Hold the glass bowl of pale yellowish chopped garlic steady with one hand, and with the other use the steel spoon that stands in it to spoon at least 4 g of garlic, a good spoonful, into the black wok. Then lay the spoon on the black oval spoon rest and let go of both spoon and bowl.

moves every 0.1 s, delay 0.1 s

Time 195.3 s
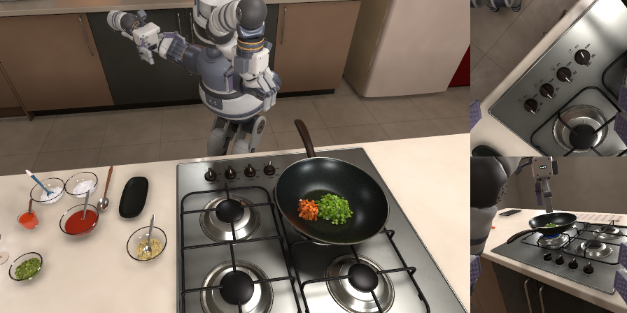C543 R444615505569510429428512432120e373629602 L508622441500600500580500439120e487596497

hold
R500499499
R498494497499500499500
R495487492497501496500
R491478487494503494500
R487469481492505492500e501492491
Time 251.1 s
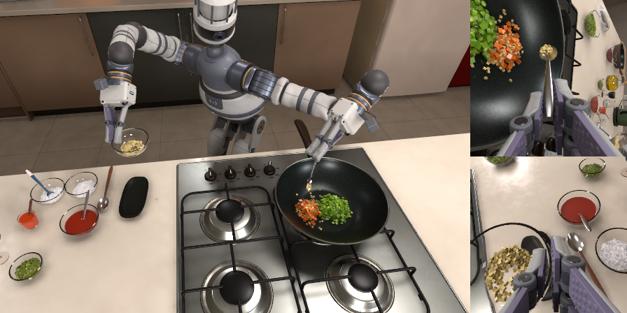C543 R415639424496568427404517520004e406612532 L552638404433553448453416474009e589659478

R475503538501495499500 L508502495519491526500
R476503537501495499500 L506501495514493517500
R476503536501495500500 L502500497509495507500
R475503537501495500500 L499499498506497502500
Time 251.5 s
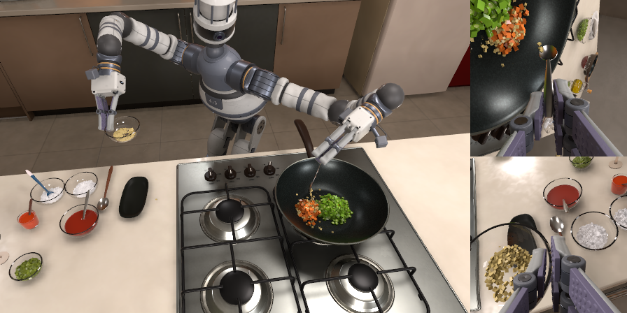C543 R405640440502567426402517514004e391611548 L554638402425545452480415452009e589659478

R475504537501495499500 L497498500504498500500
R476503536501495499500 L488493504494503491500
R476503536501495500500 L478486510483509481500
R475503537501495500500 L473483513477513476500
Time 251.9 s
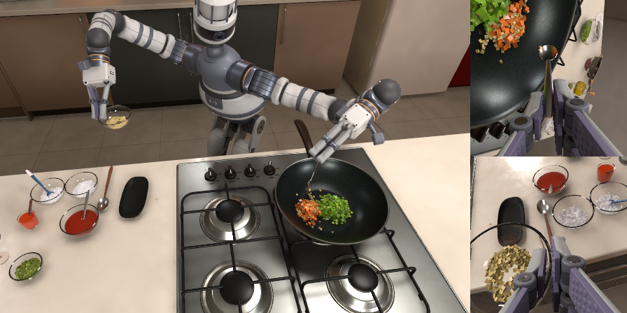C543 R395641455507568427402518507004e381614563 L550635404429551451467415459009e588657476

R475504537501495500500 L474483512476514476500
R475504536501495499500 L475484511476514476500
R477503533501495500500 L476484510476513476500
R485502522 L474486509478512477500
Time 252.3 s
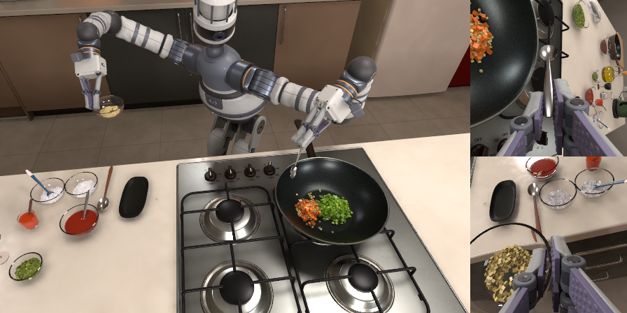C543 R385642469512568428402518500004e374621576 L539629409439556445434425498009e586654473

L471489507481511479500
L463494505487508481500
L454500504493504483500
L446504504498500485500
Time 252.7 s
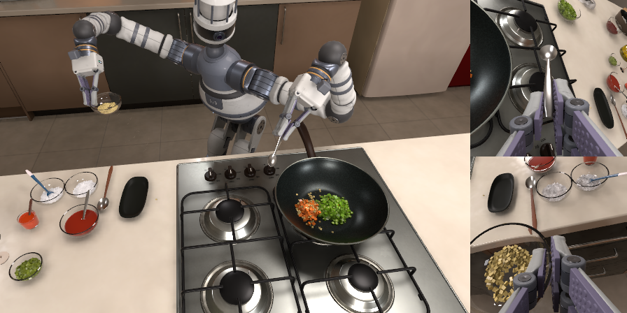C543 R384643471512568428401517499004e374621578 L524626411449561440416449519009e581648468

R500500500500499499500 L442507503500499487500
R500500500 L440508503501498487500
L440508503501498487500
L439508503501498487500e449471476
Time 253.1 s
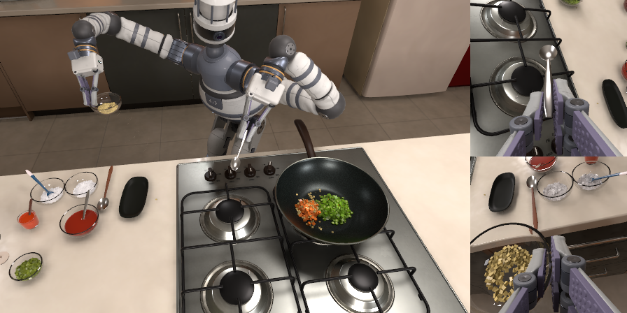C543 R384643471513568428402518499004e374622578 L499629412465571439407467516009e567635458

L440509503501498487500
L439510503501498487500
L440509503500498487500
L440511503500498488500e436474498
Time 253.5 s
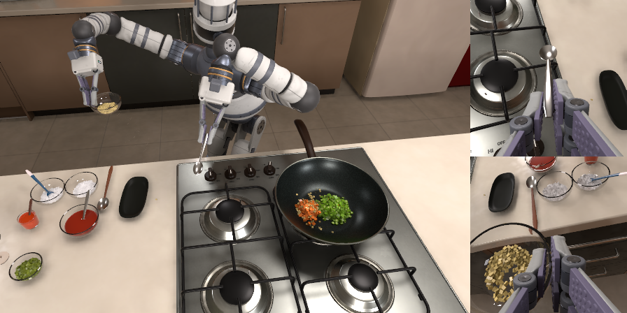C543 R384643471513568428402518499004e374622578 L474633413481578440402486513009e542624451

L442514503500497489500e436479503
L447518502499497492500e444488505
L453525502499498495500e451499503
L459530502498498498500
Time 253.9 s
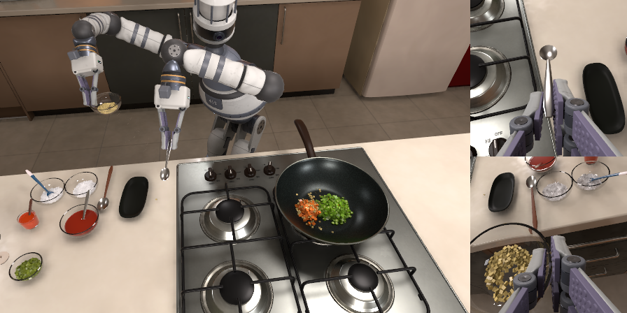C543 R384643471513568428402518499004e374622578 L451640415495579439400500508009e518619453

L462534502497498500500
L463536502497498501500
L463536502498498501500
L463536502498498502500
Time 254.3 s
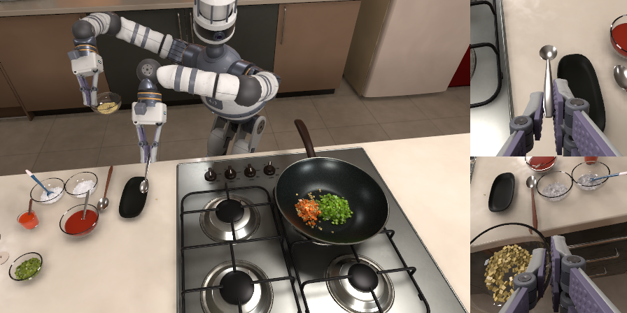C543 R384643471513568428402518499004e374622578 L438653416498577436400501505009e507622453

L466534501498498502500
L479522500
L492508500
L500500500500500501500
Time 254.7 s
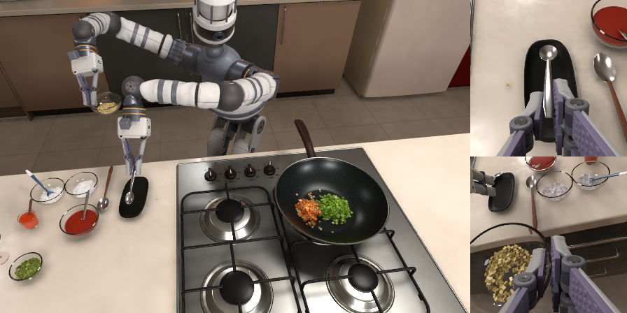C543 R384643471514568428402518499004e374622578 L426664416498576434400500503009e494628455

hold
hold
hold
hold
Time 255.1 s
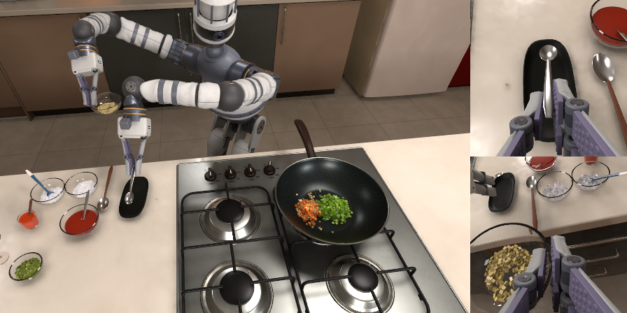C543 R384643471514568428402518499004e374622578 L426664416498576435400500503009e494628455

L501500499
hold
hold
L500500500500500499500
